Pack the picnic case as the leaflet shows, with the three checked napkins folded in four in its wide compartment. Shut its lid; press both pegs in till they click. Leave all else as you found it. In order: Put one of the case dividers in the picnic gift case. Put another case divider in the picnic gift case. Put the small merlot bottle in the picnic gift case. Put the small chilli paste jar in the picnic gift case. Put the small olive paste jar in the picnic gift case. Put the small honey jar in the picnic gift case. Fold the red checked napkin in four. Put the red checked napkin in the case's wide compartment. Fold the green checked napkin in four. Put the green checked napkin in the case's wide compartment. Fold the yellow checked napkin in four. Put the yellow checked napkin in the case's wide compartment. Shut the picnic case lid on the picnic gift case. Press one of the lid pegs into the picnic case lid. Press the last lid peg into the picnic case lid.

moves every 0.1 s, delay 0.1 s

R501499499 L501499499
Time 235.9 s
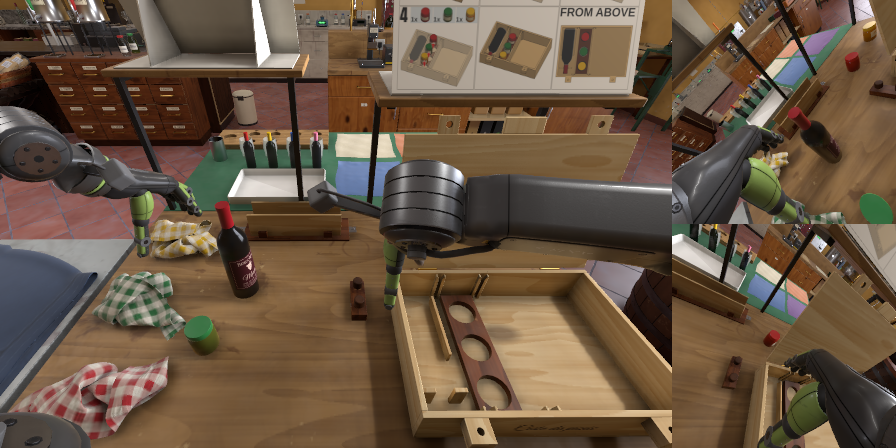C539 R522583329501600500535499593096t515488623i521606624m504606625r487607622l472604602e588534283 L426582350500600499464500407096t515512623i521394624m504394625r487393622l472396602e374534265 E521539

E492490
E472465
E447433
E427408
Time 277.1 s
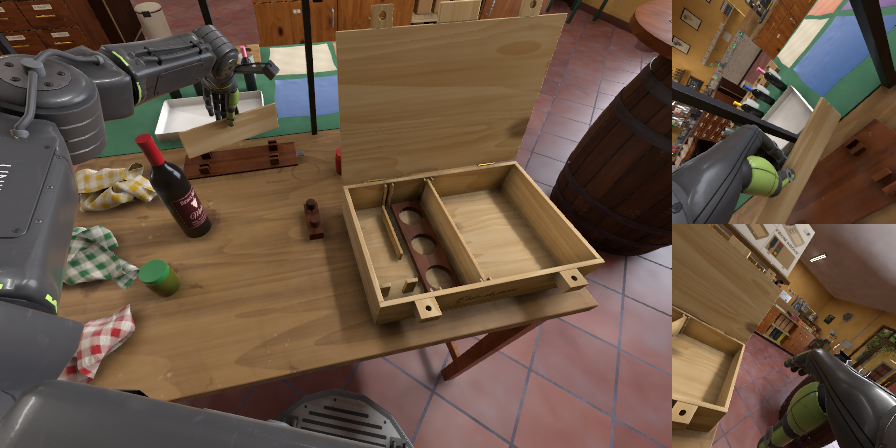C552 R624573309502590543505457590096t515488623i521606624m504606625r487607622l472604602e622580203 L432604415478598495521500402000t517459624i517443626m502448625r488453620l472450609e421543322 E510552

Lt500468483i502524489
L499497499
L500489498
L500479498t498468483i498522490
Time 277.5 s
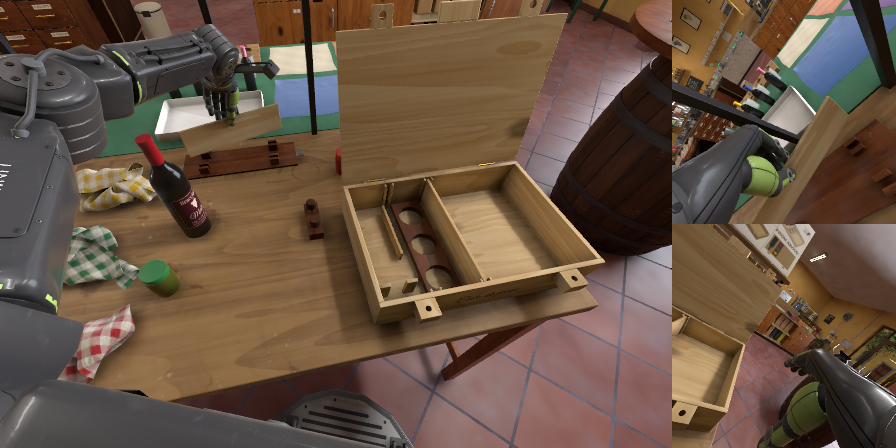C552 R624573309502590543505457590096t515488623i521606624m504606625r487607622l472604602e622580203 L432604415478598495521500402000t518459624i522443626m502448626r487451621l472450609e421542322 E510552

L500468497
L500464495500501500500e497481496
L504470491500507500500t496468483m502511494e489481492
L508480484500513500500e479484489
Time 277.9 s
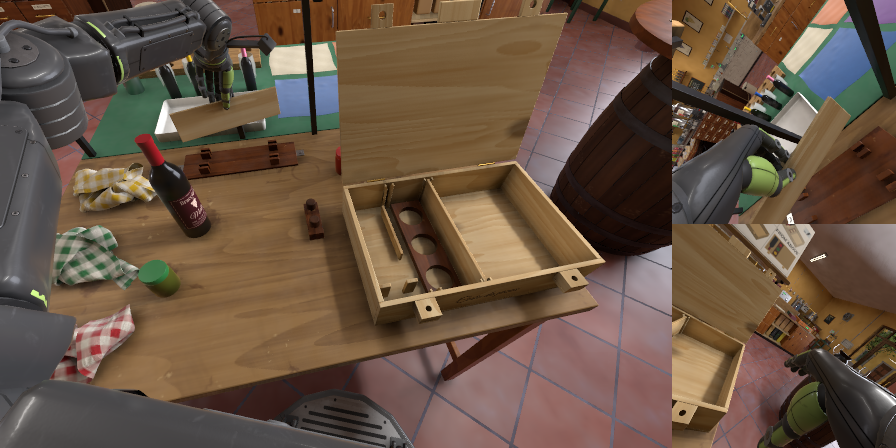C552 R624573309502590543505457590096t515488623i521606624m504606625r487607622l472604602e622580203 L433590414478597496519500402000t518459624i522443626m502448626r487451621l472450609e420536321 E510552

L514488476500517500500e472487485
L521491468500518500500e471489483
L527493462500518500500t495468483m503512493e474490483
L529495460500517500500e477492483
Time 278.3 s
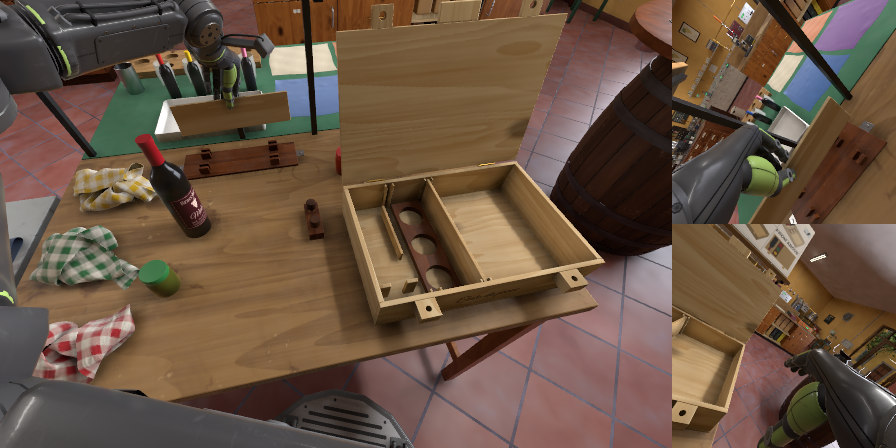C552 R624573309502590543505457590096t515488623i521606624m504606625r487607622l472604602e623580203 L441586403477597502494500400000t518459624i522443626m501448625r487451621l472450609e409530314 E510552

L530496459499517499500e481495486
L529497459499518499500e483496487
L526498461500518500500t494468483m504512493
L522499464500518500500
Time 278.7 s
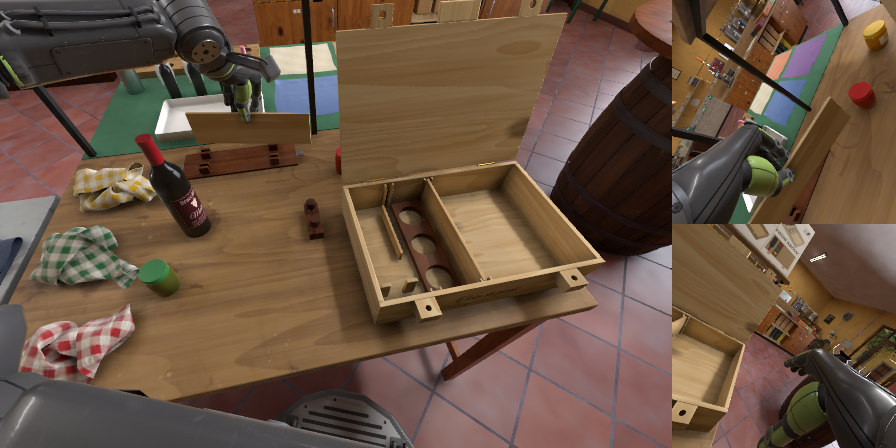C552 R624573309502590543505457590096t515488623i521606624m504606625r487607622l472604602e623580203 L453584385479597508467500405000t518459624i522443626m501448625r487451621l472450609e400527308 E510552

L519499467499518499500
L517500468499518500500
L515501468499519500500t492468483m499512494
L514501469500519500500
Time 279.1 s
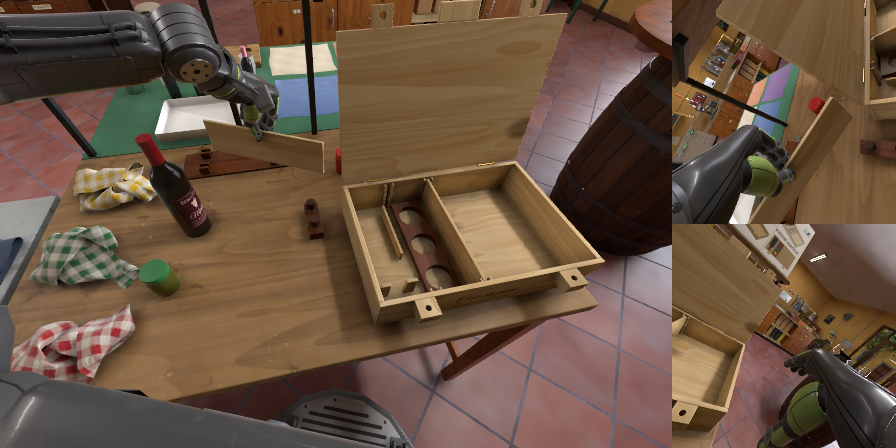C552 R624573309502590543505457590096t515488623i521606624m504606625r487607622l472604602e623580203 L462585371481597513443500418000t518460624i522444626m507448626r487451621l472450609e394528303 E510552

L513501470500518500500e490501491
L514501470499518499500
L513501471499518499500
L514502471500518500500
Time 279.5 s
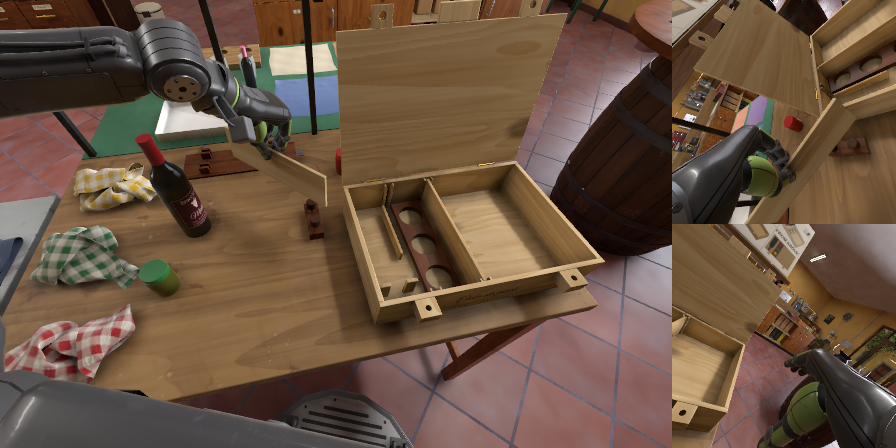C552 R624573309502590543505457590096t515488623i521606624m504606625r487607622l472604602e623580203 L469585358486597517422500437000t517460625i522445626m508447626r487450621l472450609e390529300 E510552

L515502471500518500500
L517502472499518500500
L519502472499518500500i498520491m497513493r501504499
L523502472500517500500e506496505
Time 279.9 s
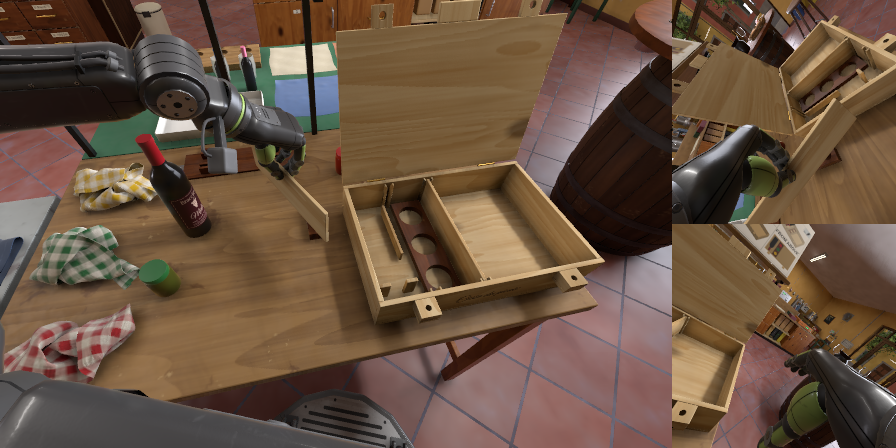C552 R624573309502590543505457590096t515488623i521606624m504606625r487607622l472604602e623580203 L476587346491597521408500461000t517460625i522445626m507447626r487450621l472450609e388531299 E510552

L530502471500514499500e513493511
L537501471500511498500i503524488m503513492r501504498e520491516
L542501474500509498500
L545503478499509498500
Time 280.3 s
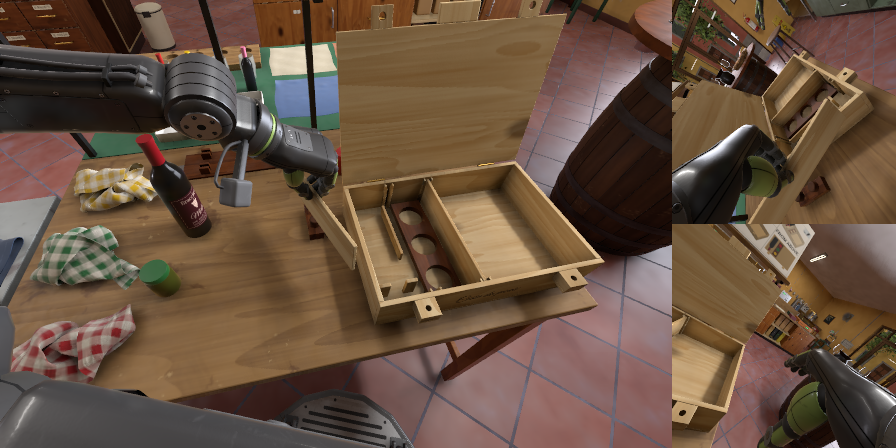C552 R624573309502590543505457590096t515488623i521606624m504606625r487607622l472604602e623580203 L491588334497597522402501480000t515460624i519444626m503448625r487451621l472450609e394528303 E510552

L547502487499509498500t495467483i499520491r501504498
L548502496500507498500t495466482i498517492m501512493e544493523
L549502504500504499500
L547503509
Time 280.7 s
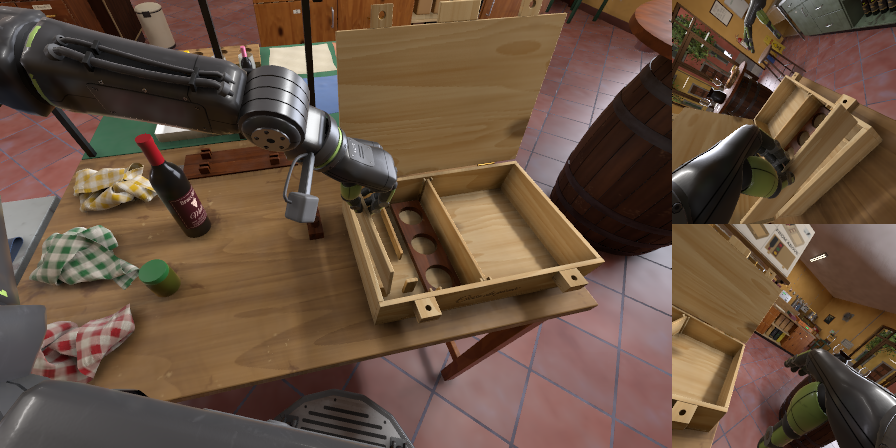C552 R624573309502590542505457590096t515488623i521606624m504606625r487607622l472604602e622580203 L512589329501598522400503491000t514462625i520446625m505448625r487450622l472450609e411525314 E510552

L541503510i500519491
L533504509
L522507508
L514508506
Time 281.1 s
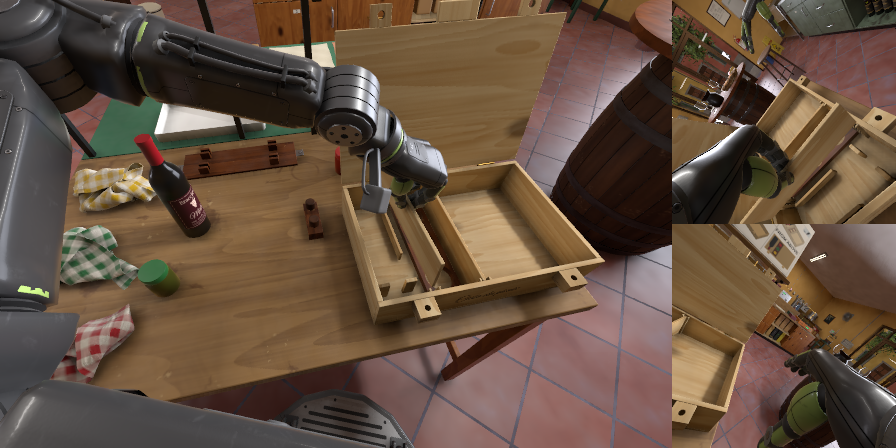C552 R624573309502590543505457590096t515488623i521606624m504606625r487607622l472604602e622580203 L529591334501598521400503492000t513461625i519446625m505448625r487450622l472450609e429526321 E510552

L505505503
hold
hold
L499499499
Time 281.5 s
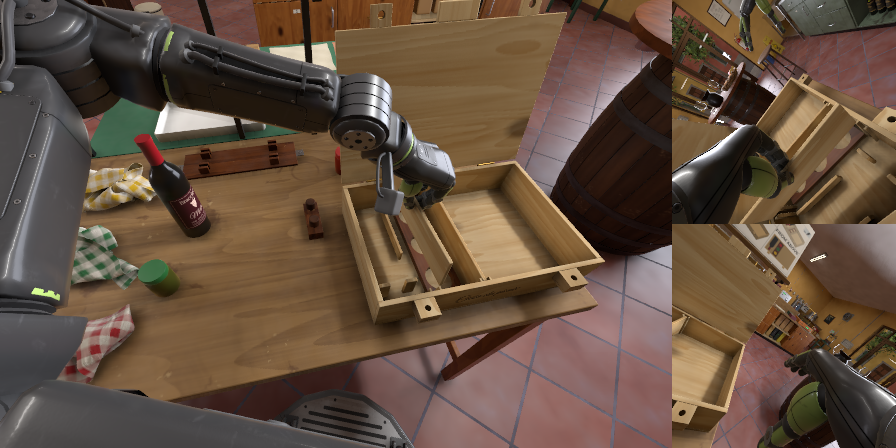C552 R624573309502590543505457590096t515488623i521606624m504606625r487607622l472604602e622580203 L532593335501598521400503492000t513462625i519446625m505448625r487450622l472450609e433528322 E510552

Lt497466483
L499499499501501500500
L499498499501501501500
L499498499500501502500
L500498498500502503500
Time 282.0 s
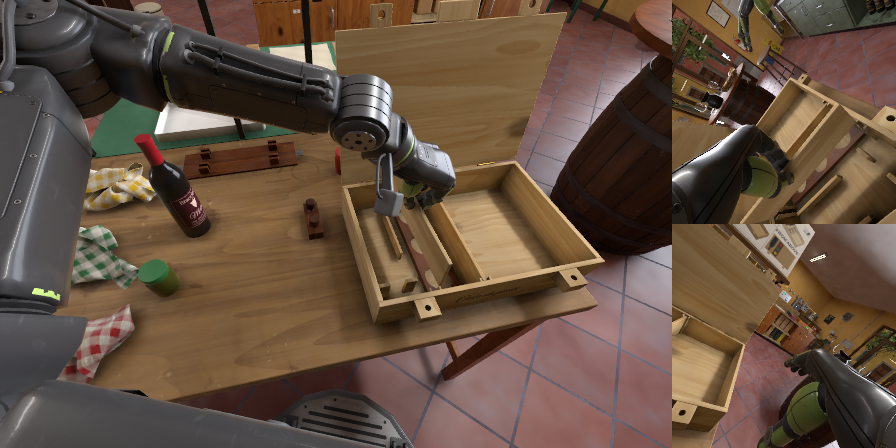C552 R624573309502590543505457590096t515488623i521606624m504606625r487607622l472604602e622580203 L532593335501598522400502493000t513462625i519446625m505448625r487450622l472450609e434528322 E510552

L500497498501502503500
L500497498501501503500
L500498498500501503500
hold
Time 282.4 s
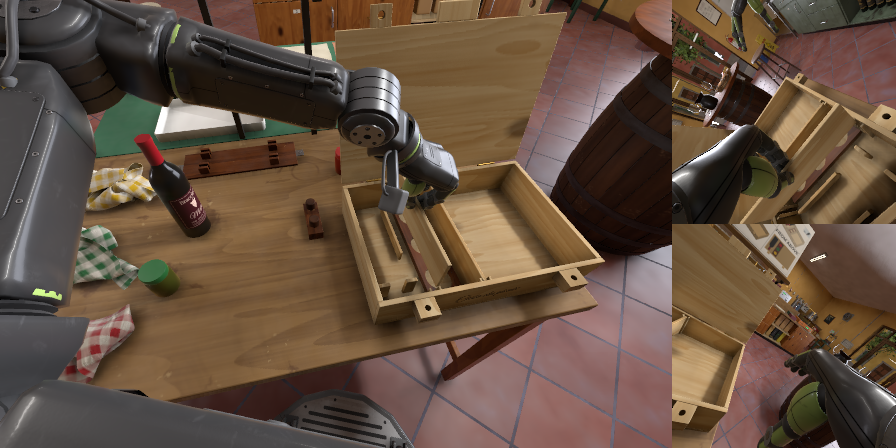C552 R624573309502590543505457590096t515488623i521606624m504606625r487607622l472604602e622580203 L532593335497597523400498495000t513462625i519446625m505448625r487450622l472450609e436527322 E510552

hold
hold
L499500499t498466483e502496499
L499502499501501500500
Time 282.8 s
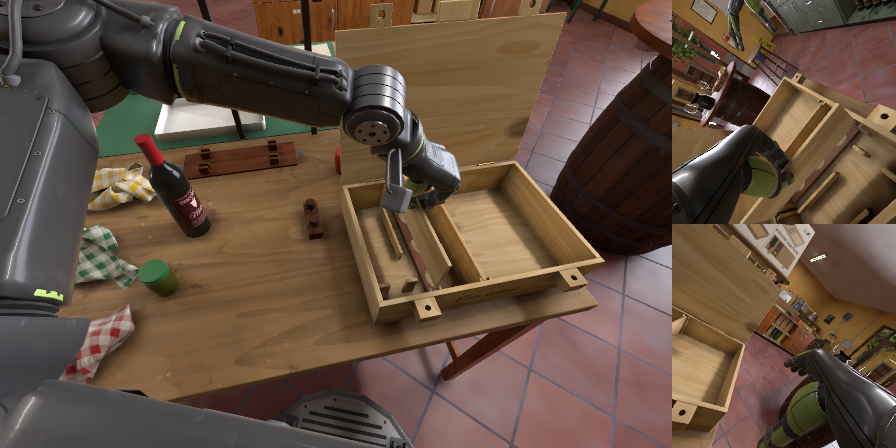C552 R624573309502590543505457590096t515488623i521606624m504606625r487607622l472604602e622580203 L533593334495597522400496496000t513462625i519446625m505448625r487450622l472450609e436526322 E510552

L499504499
L499506499500501500500
L499505499
L499504500
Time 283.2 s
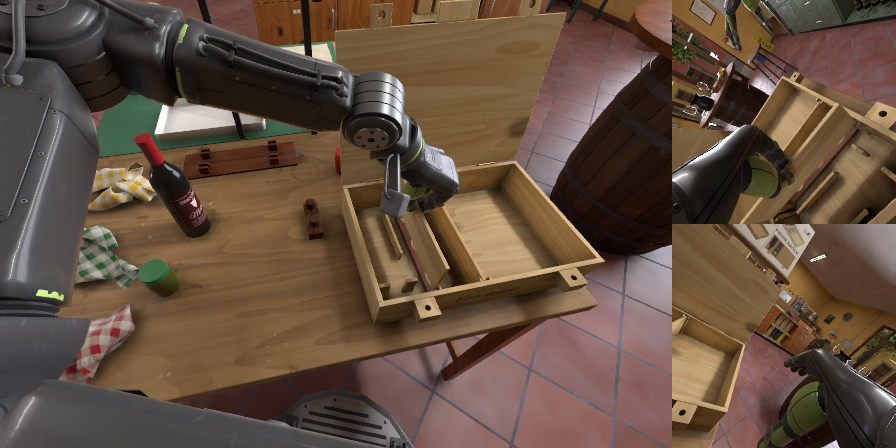C552 R624573309502590543505457590096t515488623i521606624m504606625r487607622l472604602e622580203 L533595334496597523400496497000t514462625i519446625m505448625r487450622l472450609e437526322 E510552

L499504500
L499504499
L499505499
L499505500
